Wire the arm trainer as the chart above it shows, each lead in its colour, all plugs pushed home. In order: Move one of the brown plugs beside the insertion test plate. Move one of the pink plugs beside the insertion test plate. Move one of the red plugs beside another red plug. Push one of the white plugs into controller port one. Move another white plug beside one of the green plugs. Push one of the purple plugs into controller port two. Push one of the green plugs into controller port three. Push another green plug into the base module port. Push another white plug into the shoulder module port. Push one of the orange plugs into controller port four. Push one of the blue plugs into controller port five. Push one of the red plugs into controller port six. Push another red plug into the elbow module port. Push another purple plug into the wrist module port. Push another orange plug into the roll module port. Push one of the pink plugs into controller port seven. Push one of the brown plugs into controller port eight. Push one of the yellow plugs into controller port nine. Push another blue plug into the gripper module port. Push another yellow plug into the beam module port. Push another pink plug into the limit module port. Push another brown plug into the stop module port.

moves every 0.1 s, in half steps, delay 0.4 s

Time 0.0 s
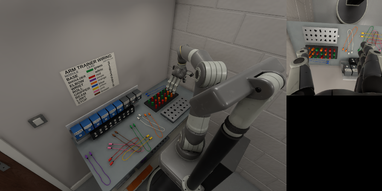C542 R565664460500600500427500432152t500408676i530590678m500590678r470590678e565575363

hold
R500496500
R500484500e500484500
R500468500e500466500
R502456500e500458500
R502450500e500458498
R500450500e500458498
R498458500e500458500
R500460500e500458500
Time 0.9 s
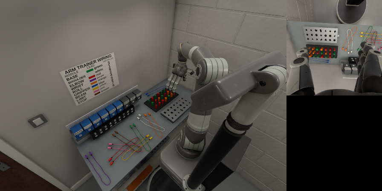C542 R564658460500600500427500432152t500408676i530590678m500590678r470590678e565571363

R500460500e500458500
R500458500e500458500
R500458500e500458500
R500464500e500458500
R500478500e500464502
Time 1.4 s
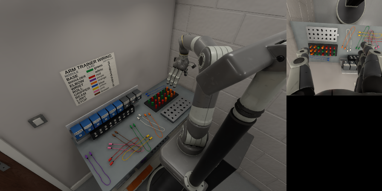C542 R565646460500600500427500432152t500408676i530590678m500590678r470590678e565560363

R500492500
hold
hold
hold
hold
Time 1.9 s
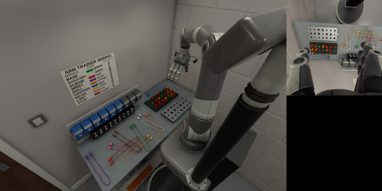C542 R565637460500600500427500432152t500408676i530590678m500590678r470590678e565548363

Ri500501500r500501500
Ri500508497r500508497
Ri500517491r500517491
Ri500528483r500528483
hold
Ri500515488r500515488
Ri500508493r500508493
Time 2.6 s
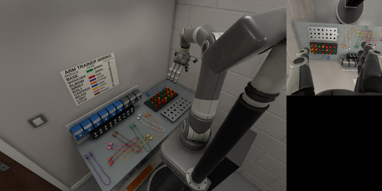C542 R565637460500600500427500432152t500408676i530593677m500590678r470593677e565548363

hold
hold
R489508495t500506500m500494500
R479518492t500512500m500488500
R466528488502500502500t500511500m500489500
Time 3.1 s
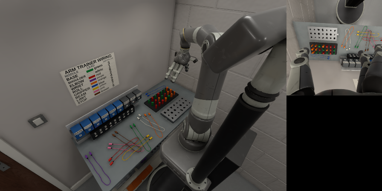C542 R565637460500600500427500432152t500407676i530622659m500590678r470622659e565548363

R456536483502498504500t500510499m500490499
R447544480502498504500t500508499m500490499
R443546478504498504500t500507500m500489500
R439548477505498506500t500506500m500488500
R435548475503498506500t500507500m500488500
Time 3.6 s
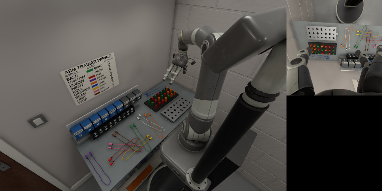C542 R560641458499600500427500432138t500418677i530625657m500579679r470625657e564548362

R435546473503498506500t500508500m500488500
R433544473505498506500t500508499m500488500
R433540473505498506500t500508500m500488499
R431536473505496508500t500509500m500488494
R429534474505498508500t500509500m500488488
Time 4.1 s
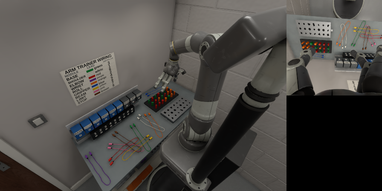C542 R544654452496600503428499430110t500428676i530625657m500561678r470625657e562548360

R428532472503498508500t500510500m500487484
R426528470503496508500t500510500m500489489
R426526470505496508500t500510498m500490494
R426524470505498508500t500511491m500491498
R424520470505498508500t500512486m500494499
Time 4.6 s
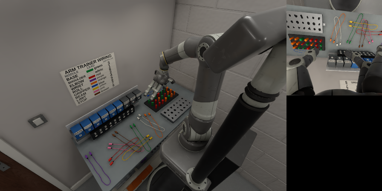C542 R525665445491599507430498429078t500440676i530625657m500541672r470625657e560548360

R424520470505498508500t500512485m500496500
R422518470505496508500t500511489
R424518472503496508500t500508495
R424518470503498508500t500506499m500499500
R424518470505498508500t500505500
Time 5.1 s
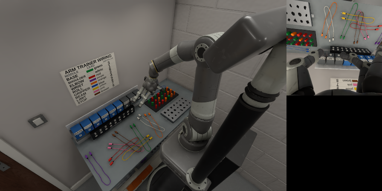C542 R504672437485598510431497427045t500457669i530625657m500526660r470625657e558548361

R422518470505496508500t500506501
R422520470505496508500t500504500i500499501m500497499r500499501
R424522472505498508500i500500501m500499500r500500501
R428528472503498508500t500501499i500499501m500497499r500499501
R430534471503498508500t500501500i500499500m500501500r500499500
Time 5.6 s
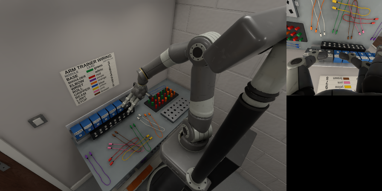C542 R483678429479597514433496426030t500470658i530625657m500524660r470625657e553549366

R433542475505498510500i500500499r500500499
R437548477505498510500i500504497r500504497
R443554478505496508500i500503497r500503497
R447560480505496508500i500504496r500504496
R454566483505498508500i500502499r500502499
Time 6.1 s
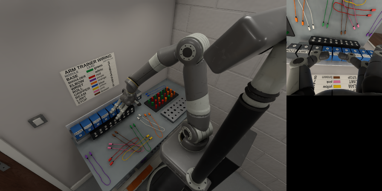C542 R462685421473595516435494424024t500474658i530622659m500521660r470622659e544553373

R460570486505498508500
R469574489
R475578493503498506500
R479582494505498508500
R481582496505498508500
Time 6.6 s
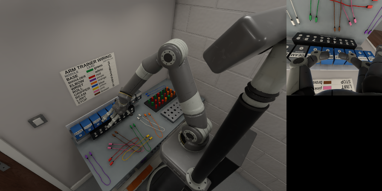C542 R446701415466592519437493422025t500474658i530625657m500523660r470625657e526560377

R479580496505498506500
R482582498505500506500
R483582496505500506500
R483578496505498506500
R486570498505498506500
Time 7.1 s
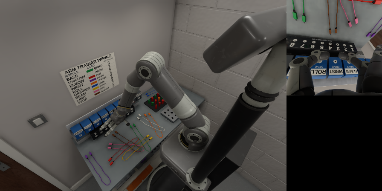C542 R438722412461590520439491421025t500474658i530624658m500523660r470624658e503573373

R488562499
R490550499502500504500
R494534501
R498516500
R500504500
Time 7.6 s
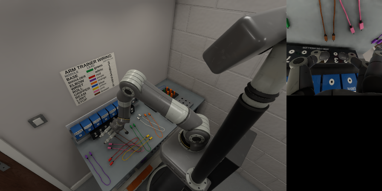C542 R432744410456587522441491420025t500474658i530624658m500523660r470624658e485591369

hold
hold
R489506507
R476514517500498500500
R461524528
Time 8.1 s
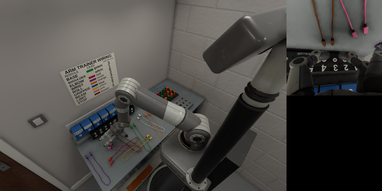C542 R431752410455586523441491420025t500474658i530624658m500523660r470624658e480599367

R452532538500498500500
R452536536500498500500
R459538529500498500500
R476538517500498500500
R492536505
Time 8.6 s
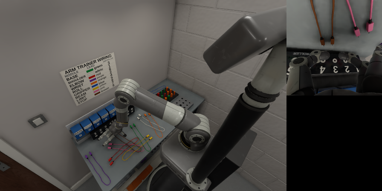C542 R426755413455586523441491419025t500474658i530624658m500523660r470624658e479603370

R508524495
R519514488
R524506483
R528504481
R530504481
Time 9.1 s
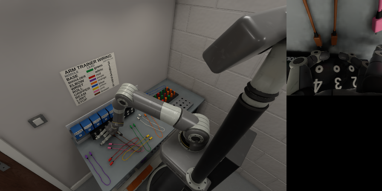C542 R417766420455587522443491419025t500474658i530624658m500523660r470624658e476615377

R528504481
R526504481t500499501
R524504483
R517504490
hold
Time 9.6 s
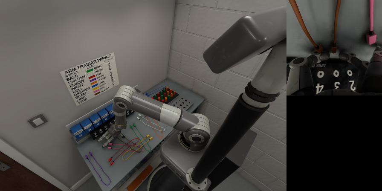C542 R423767416455586522443491418024t500475657i530624658m500523660r470624658e475615373

Rt500498501i500502498
hold
Rt500498502i500501499
hold
R504506500t500504501m500495500
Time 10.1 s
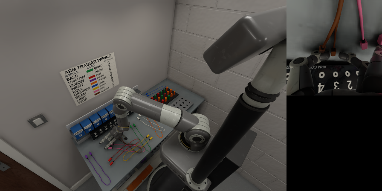C542 R427767412455586522443491418024t500475657i530624658m500523660r470624658e474614370

R510512495
R511514491t500504500
R509514491t500503501m500495500
Rm500495500
Rt500501502m500495500
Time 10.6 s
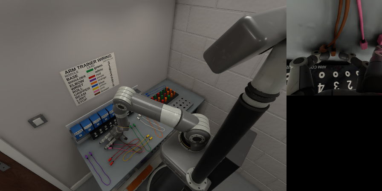C542 R427767413455586523443491418023t500476657i530624658m500522660r470624658e474614370

Rt500498502m500499500
Rt500502499i500499500m500492495r500499500
Rt500509496i500496503m500482489r500496503
Rt500515492i500493506m500474482r500493506
Ri500491508m500476484r500494505
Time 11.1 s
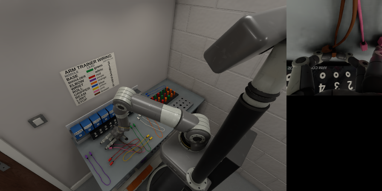C542 R428767412455586523443491419010t500481656i530624658m500515660r470624658e474614370

Rt500516492i500490508m500475484r500495504
Ri500489508r500495504
Ri500490508r500495503
Ri500491507
hold
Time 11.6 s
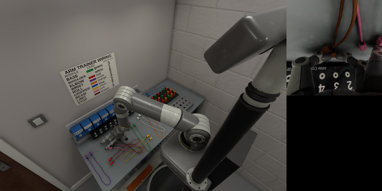C542 R428768411454586521443490419007t500482655i530621661m500512658r470615665e475614371

R504508500i500490508r500503498
R504498500
R504484500
R502468502i500490507m500474483
R500458502
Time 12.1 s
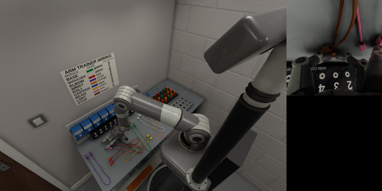C542 R428768411454586521443489419006t500482655i530620661m500512659r470603673e475614371

R500454500t500513493i500498501m500477486r500503498
R500464500t500510495i500500499m500482490r500501499
R500482502t500507497i500501499m500487493
Rt500506497i500504497m500489494
Ri500507496r500505497
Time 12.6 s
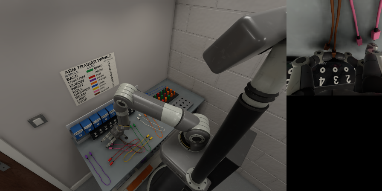C542 R429761411455586522443490419006t500483656i530605672m500512659r470605673e477608370

R500500500
hold
hold
R511488495
R523474485t500507497i500501499r500503498
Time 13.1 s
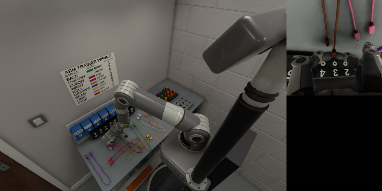C542 R429757411455586522443491418007t500482656i530601675m500512660r470601675e478603369

R523452471503494494500
R519432458505490487500
R510418449506488485500t500508496m500487493
R504412445506488483500t500510495m500484491
R500410444504488483500t500512494m500482489
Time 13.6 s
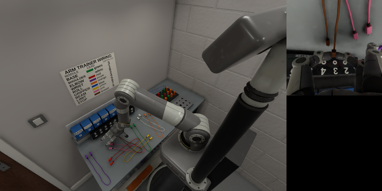C542 R431754410455586522443491419007t500482656i530607671m500512660r470605672e480600368

R500410444502488486500t500513493m500479487
R500410444503488488500t500514491m500477484
R500410444501488490500t500516490m500474482
R500410442497490490500
R500410444495492490500t500517490m500473482
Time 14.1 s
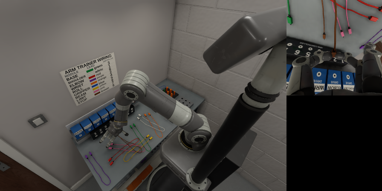C542 R434732396463590522452502412006t500482656i530603674m500512660r470606672e491580355

R500410446491492493500
R500410444490492497500
R500410444488492497500
R500410444486492498500
R498410446484494500500
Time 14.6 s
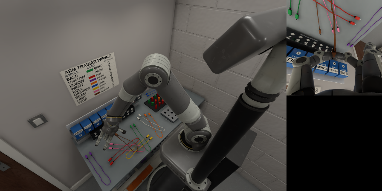C542 R434707381469593518461505408006t500483656i530603674m500512659r470606672e511562353

R498408450482496500500
R501406458482496502500
R502404468482496502500
R504404481484498502500
R505402493484500502500
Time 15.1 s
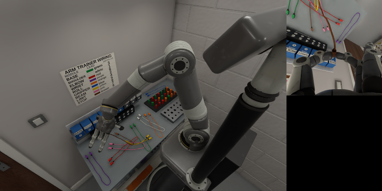C542 R435683365469595506468496405006t500483656i530603674m500513660r470606672e531553356

R507406507486500502500
R508408521488500501500
R508412535488502501500
R509418543490504499500
R509426549494504499500
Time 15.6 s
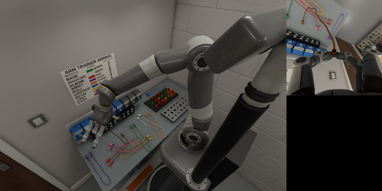C542 R436657358467594492470481406006t500483656i530603674m500513660r470606672e547548352

R510430553496504498500
R512430555498504498500
R512430555502506498500
R510430557504506498500
R510430555504506496500
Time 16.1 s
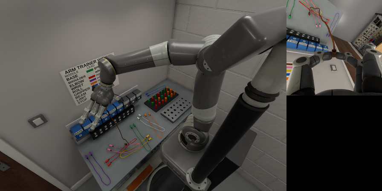C542 R439634367466593484468473409006t500483656i530603674m500513660r470606672e554547349

R510432555504506496500
R510432555506508495500
R512432553508508495500
R511436549510508495500
R508452539508506495500
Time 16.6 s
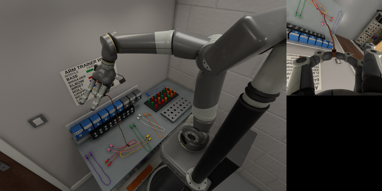C542 R442615382466593487464474410006t500483656i530603674m500513660r470606672e555547350

R505468528504504496500
R502484514502502498500
R500494504
Rt500514492i500504497m500477486r500501499
R500500500t500511494i500502499m500481490r500499501
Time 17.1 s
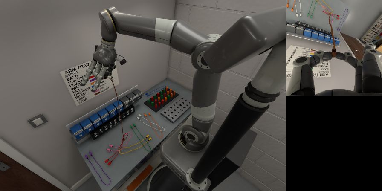C542 R445598395469595495457482412006t500483656i530603674m500513660r470606672e552548353

Rt500508496m500487494
Ri500504497r500502499
Ri500504497r500503498
hold
hold
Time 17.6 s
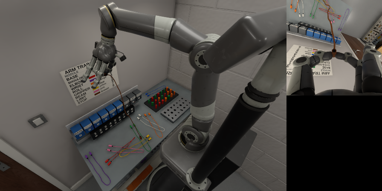C542 R445595397470595496456483412006t500483656i530602674m500513660r470604673e551548354

hold
hold
hold
hold
hold
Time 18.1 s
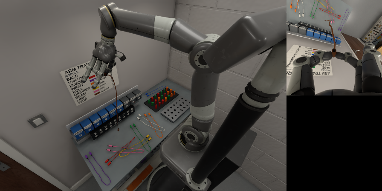C542 R445596397470595496456483412007t500483657i530601674m500513661r470605672e551548354

hold
hold
hold
hold
hold
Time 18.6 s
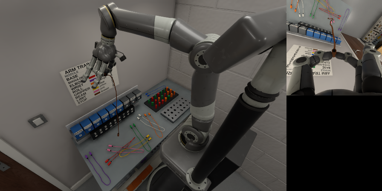C542 R445596397470595496456483412007t500483657i530601674m500513661r470605673e551548354

hold
hold
hold
hold
hold
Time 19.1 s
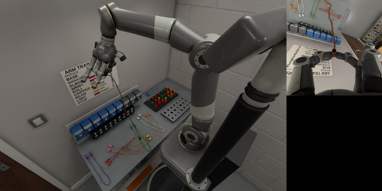C542 R445596397470595496456483412007t500483657i530601674m500513661r470605673e551548354

hold
hold
hold
hold
hold
